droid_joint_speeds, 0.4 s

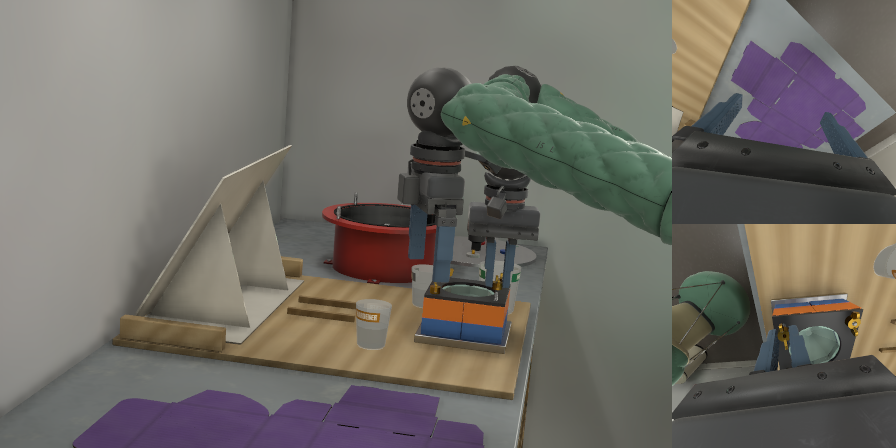R joints 123 42 -107 121 -67 83 0, 614 -105 130, 0 0 -100, 96 -27 0, 16. L joints 112 39 -91 89 106 -103 51, 824 198 233, 0 0 -100, 0 100 0, 110. Torso joints 457. Base. Camera 1236 1571 576, -20 -96 -21, -98 19 7

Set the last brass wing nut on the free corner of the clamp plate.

[-0.02, 0.00, -0.01, 0.01, -0.03, -0.02, 0.01, 1.00, 0.00, 0.00, 0.00, 0.00, 0.00, 0.00, 0.00, 0.00, 0.000, 0.000, 0.000, 0.000]
